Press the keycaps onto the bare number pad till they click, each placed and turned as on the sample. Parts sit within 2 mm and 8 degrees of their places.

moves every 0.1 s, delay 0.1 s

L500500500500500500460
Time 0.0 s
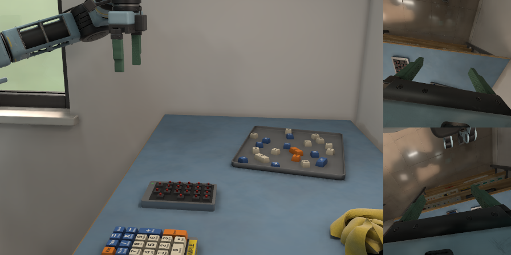C516 R388524410500600501521499598110e338473351 L457540500500600501520499598110e421515563

R503500499500503501500 L500500500500497500460
R508500497500507502500 L500500500500493500460e496492503
R517500495501516503500e513503500 L500500500500484500460e493483503
R526500492502526504500e521507499 L500500500500474500460e492483503
R538500488504536506500e527511498 L500500499500464501460
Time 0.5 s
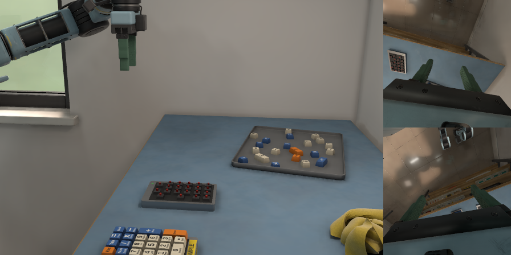C516 R393524409496600502538499593110e340473352 L457540500500600501503499600060e420511563

R547500487506544507500e532514498 L500500500500456501472
R553504486508548507500e532518496 L501500500500451500500
R556509485509550506500e528519495 L500500500500449500500
R557516485510551504500e525522492 L499500500500448500500
R558524485511551501500e519522491 L500499499500448500500
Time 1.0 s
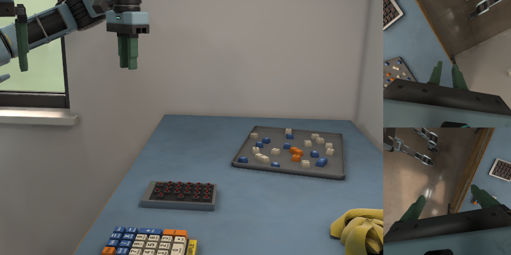C516 R420526401493597522595500532110e357481350 L457540500500600501426499567025e418507564

R559532484511551499500e513518493 L500500499500449500500
R561538483511552497500e512518493 L500500500500448501500
R562540483510552494500e512520492 L500501500500448500500
R562541481509551492500e513521494 L500502500500449500500
R559540480508548491500e516521497 L500506500500449500500
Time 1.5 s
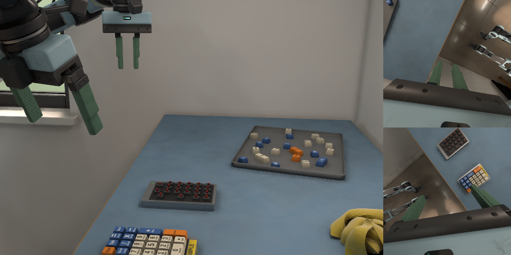C516 R452545392524591533580500441110e366492347 L457540500500600500403500478025e416503564

R555539481507546490500e518513505 L500512500500448500500e500503503
R546535484504538490500e519507511 L500520500500450500500e501506504
R534530489502528492500e518509511 L500527501500453501500e500506505
R522521493501518495500e513510506 L500527501500461501500
R510513496501509497500e507507502 L500524499500471500500
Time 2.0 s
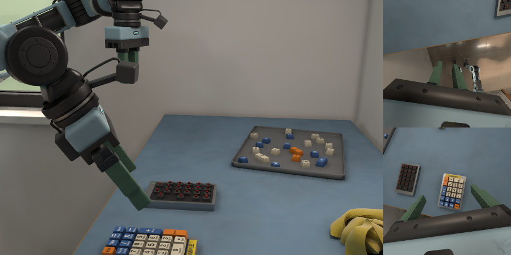C516 R477565384553584513523500403110e376499350 L457550500500600500458500409025e416504566

R504506499500503498500e502503500 L500518499500482500500
Re501502500 L500512500500491500500
R500500501 L500506500
hold
hold
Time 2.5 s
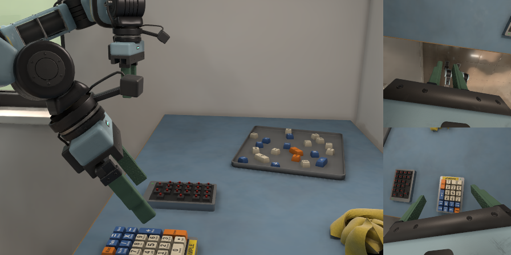C516 R478567383555583510518500402110e378502351 L457557500500600500480500402025e416506567

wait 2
B501500499
B507501494
B519501486
B532502476
L504503499 B544502467
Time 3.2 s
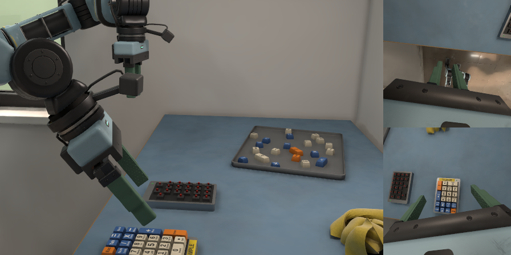C516 R480566378556582509516500401110e379502349 L462556496501600500477500403025e421506564

B553502460
B559502456
B563502452
B564502451
B562502453
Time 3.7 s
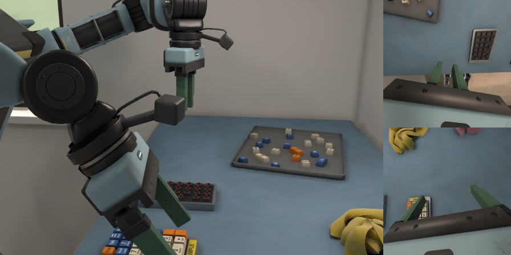C516 R494567347557582500500500400110e388502335 L495557466500600500462500408025e463506542

B558502456
B551502461
B541501468
B530501476
B518501486
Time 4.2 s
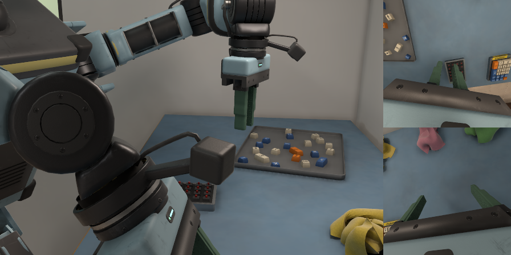C516 R502568316556583492485500401110e396502320 L520557434500600500449500414025e501506512

hold
hold
hold
hold
hold
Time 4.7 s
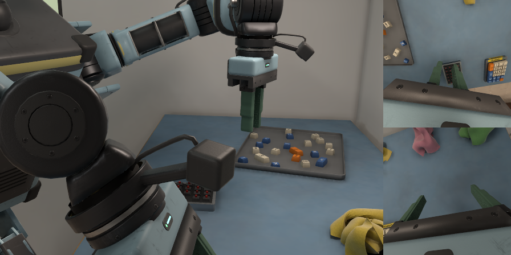C516 R501567314556582491484500401110e396502317 L521557431500600500447500415025e506506507

hold
hold
R500495500 L501500506
R500490500e496501498 L504500514
R500479501e495505495 L509500527
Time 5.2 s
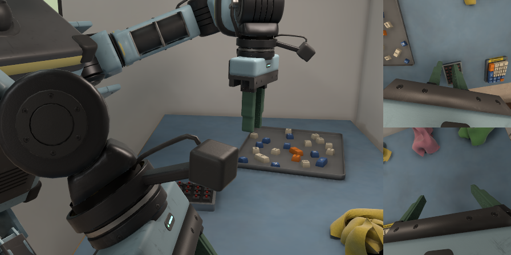C516 R502566313556583491484500401110e396502317 L522557432500600500447500415025e506507508

R500471500e494505495 L512500538
R500463500e496498499 L515500550
R500460500 L517501558
R500463500 L519501562
R500473501 L519501563
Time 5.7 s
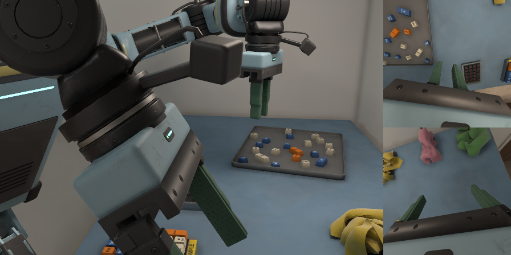C516 R502548313556583491484500401110e394501317 L530557457500600500448500415025e502512527

R501485500 L519501562
R501493499 L519502561
L519503559
R500499500 L517504556
L514504544
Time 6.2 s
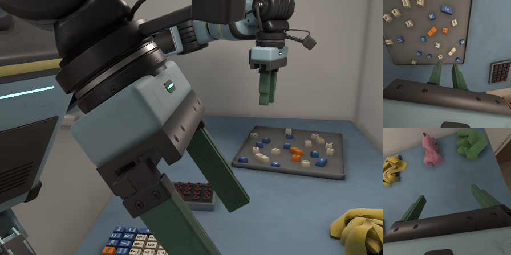C516 R502542313556583491484500401110e394498318 L540558491500600500448500415025e492523547

L510503532500500499500
L506502518
L503502508
hold
L500500500
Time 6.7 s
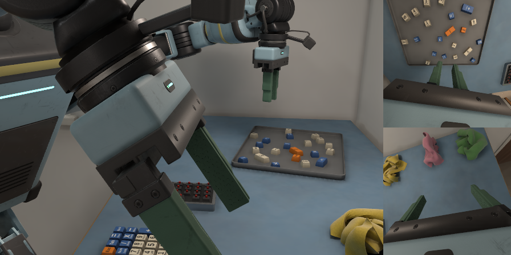C516 R502542313556583491484500401110e394498318 L544559503500600500447500415025e488527553

hold
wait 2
L504500498
L510500496
L519500493
L528500491
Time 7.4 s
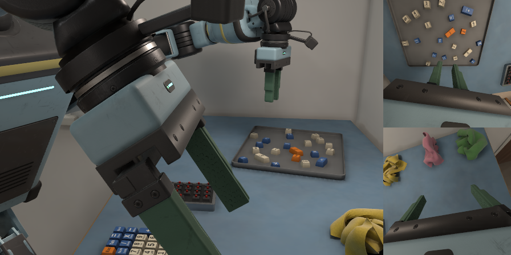C516 R502542313556583491484500401110e394498318 L545559502500600500448500415025e489527551

L537500488
L541500486
L539500486
L533500489
L523500493
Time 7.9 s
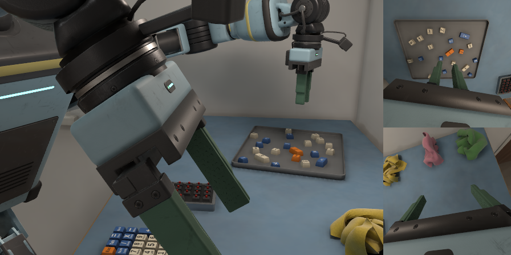C516 R502542313556583491484500401110e394498318 L564559496499600500447500415025e500521536

L513500496
L506499498
hold
hold
hold
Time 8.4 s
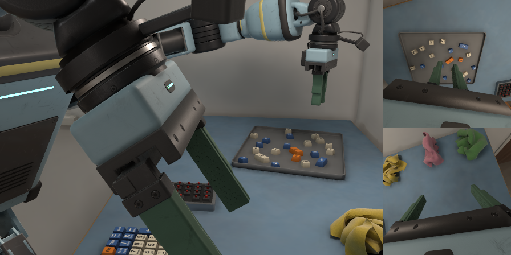C516 R502542313556583491484500401110e394498318 L571559494500600500447500415025e503520529

hold
L500500506500504500500
L499501513500511500500
L497504526500521500500
L495508537500531500500
L494515547500539500500
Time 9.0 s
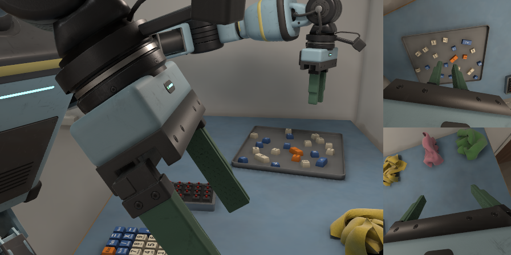C516 R502542313556583491484500401110e394498318 L570560499500600500434500425025e502521533

L493522553500545499500e483511530
L493529555500547499500
L493535554500546499500
L494535545500538500500
L496530534500529500500
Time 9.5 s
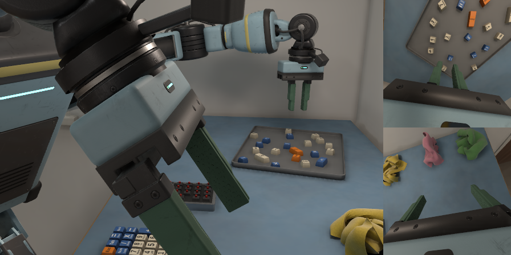C516 R502542313556583491484500401110e394498318 L567573527500600500400500496025e492528548

L498521520500518499500
L499514509501508500500
L499506502501503500500
L500502500
hold
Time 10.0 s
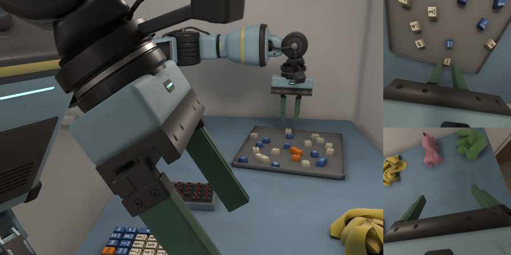C516 R502542313556583491484500401110e394498318 L565583537500600501403500526025e489532552

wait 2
L500501500
L500502500500499500500
L500505501
L501507501
L501508501
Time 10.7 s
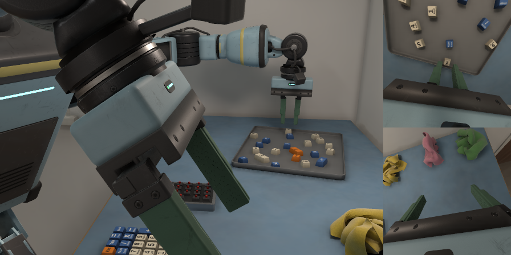C516 R502542313556583491484500401110e394498318 L565584537500600501403500525025e489532552

L500509500
L500511500
L500511500
L500509500
L500507500
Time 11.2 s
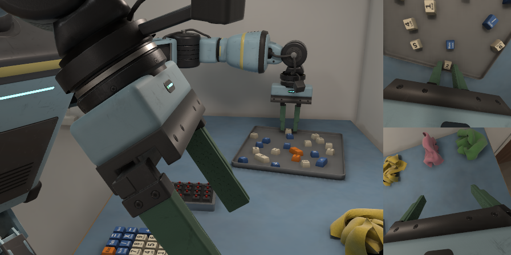C516 R502542313556583491484500401110e394498318 L565590538500600501403500525025e489533552

L500505500
L500503500
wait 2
L500501500
L500498500
hold
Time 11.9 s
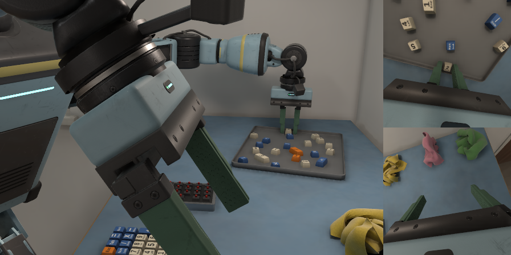C516 R502542313556583491484500401110e394498318 L565591538500600501403500525025e489534552

hold
L500499500500500500489
hold
hold
hold
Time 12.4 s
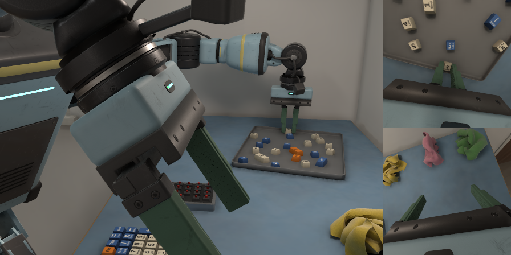C516 R502542313556583491484500401110e394498318 L565591538500600501403500525017e489534552

hold
L500500500500500500495
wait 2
L500496500
L499490499
L498480497499499500500
L496474495500497500500
L489475488500494500500
L482480479500490501500
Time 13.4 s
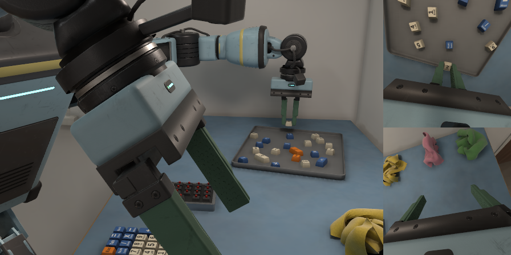C516 R502542313556583491484500401110e394498318 L565583537500600501403500523017e488533552

L474488469500485501500
L467494460500481501500
L463498455500478501500
L461500452499477501500
L461501451499477501500
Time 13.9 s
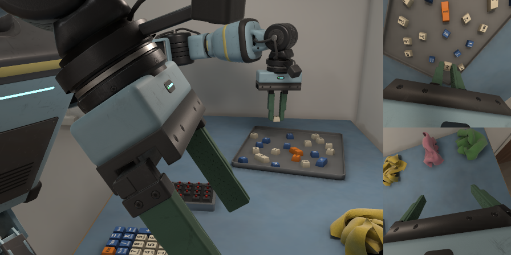C516 R502542313556583491484500401110e394498318 L550577519500600501400500494017e483534557

L461501452500476501500
L460500452500476501500e505495494
L460500452500477501500e508492492
Re500498501 L461500451499477501500e512490488
Re500504499 L461501451499476501500
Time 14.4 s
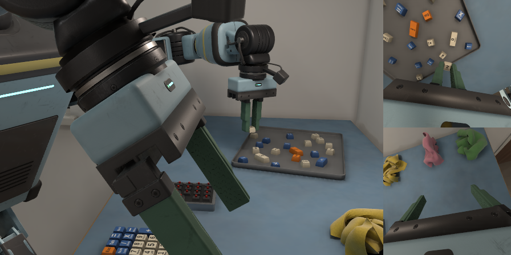C516 R502542313556583491484500401110e394497318 L529577493501600501412501452017e485532556

L461500452500476501500
L460500451500477501500
L460501451500477501500
L461502452500477501500e524480463
L462503452500477500500
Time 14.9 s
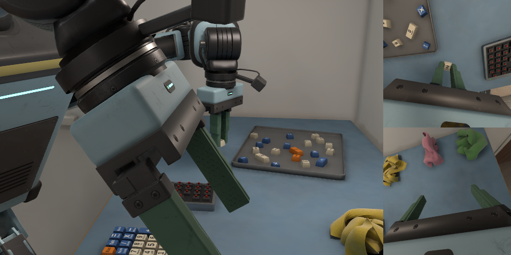C516 R502542313556583491484500401110e394498318 L508577467500600501441501419017e496526543

L462504452500477500500
L463507455499478501500
L467508459499480501500
L474508468500484500500
L482506477500488500500e506491468
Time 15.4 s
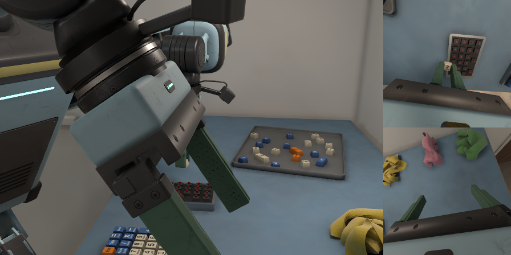C516 R502542313556583491484500401110e394498318 L488580443500600501478501403017e507518517

L490504487
L496503494499497500500
hold
hold
hold
